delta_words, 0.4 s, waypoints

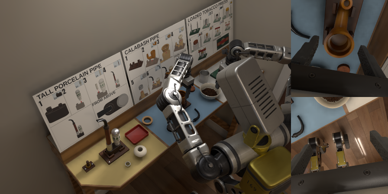R 409 927 1036, 0 100 0, 88 0 47, 110. L 186 1006 1050, -1 100 -1, -63 0 78, 76. Base. Camera 1109, 0 70 71, 100 0 0

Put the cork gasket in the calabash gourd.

R right 0 L left 48 down 7 near 32 cw 23 B500500500
